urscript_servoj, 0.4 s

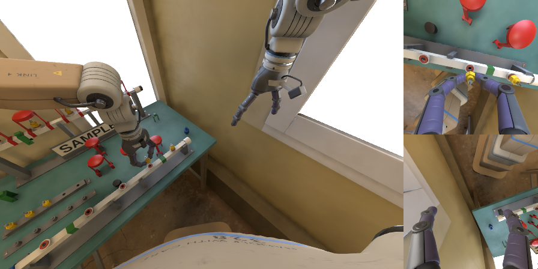R joints 141 22 -126 102 -67 42 62, 385 -223 312, 0 0 -100, -22 98 0, 126, tips 0 -74 146, 0 74 147. L joints 107 15 -112 98 -71 13 -46, 391 154 139, 0 0 -100, 79 -61 0, 14, tips 0 15 146, 0 -16 146. Torso joints 540. Base. Camera 97 -12 586, 65 -10 -75, -15 -99 0
servoj([2.4657, 0.3792, -2.1916, 1.7798, -1.1700, 0.7327, 1.0739]) # right
rq_move(0) # right
set_thumb([0.000, -0.074, 0.146]) # right
set_index([0.000, 0.074, 0.147]) # right
servoj([1.8663, 0.2637, -1.9538, 1.7065, -1.2313, 0.2275, -0.7954]) # left
rq_move(228) # left
set_thumb([0.000, 0.015, 0.146]) # left
set_index([0.000, -0.016, 0.146]) # left
set_torso([0.540])
set_base([0.000, 0.000, 0.0000])

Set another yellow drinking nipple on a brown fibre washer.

servoj([1.8660, 0.2687, -1.9541, 1.7128, -1.2311, 0.2248, -0.7942]) # left
rq_move(254) # left
set_thumb([0.000, 0.008, 0.144]) # left
set_index([0.000, -0.007, 0.143]) # left
set_base([0.000, 0.000, 0.0001])
